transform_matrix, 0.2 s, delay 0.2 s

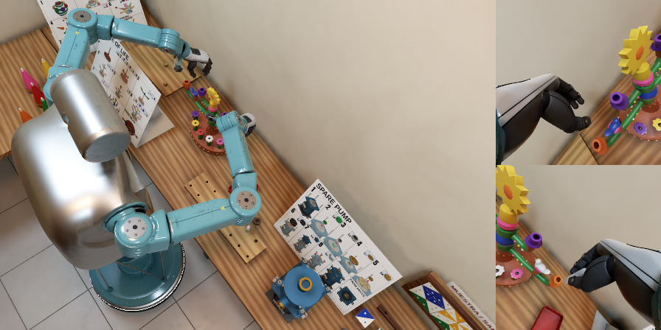R 548 4 260, -1 0 -100, 96 27 -1, 5, tips 15 35 124, 21 55 126, 4 55 125. L 541 320 262, 0 -1 -100, -99 12 0, 29, tips 15 -25 124, 21 -69 126, 4 -69 125. Base. Camera 50 -596 1532, 31 34 -89, 84 -53 10
right matrix: -0.267 0.964 -0.010 0.548 0.964 0.267 0.002 0.004 0.005 -0.009 -1.000 0.260; gripper: 0.005; thumb: 0.015 0.035 0.124; index: 0.021 0.055 0.126; middle: 0.004 0.055 0.125
left matrix: -0.123 -0.992 -0.001 0.541 -0.992 0.123 -0.012 0.320 0.012 -0.001 -1.000 0.262; gripper: 0.029; thumb: 0.015 -0.025 0.124; index: 0.021 -0.069 0.126; middle: 0.004 -0.069 0.125
base: 0.000 0.000 0.000

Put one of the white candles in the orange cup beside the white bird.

right matrix: -0.268 0.964 -0.006 0.552 0.963 0.268 0.005 0.013 0.006 -0.004 -1.000 0.248; gripper: 0.000; thumb: 0.016 0.040 0.123; index: 0.021 0.052 0.125; middle: 0.004 0.054 0.125
left matrix: -0.123 -0.992 0.000 0.541 -0.992 0.123 -0.013 0.320 0.013 -0.001 -1.000 0.262
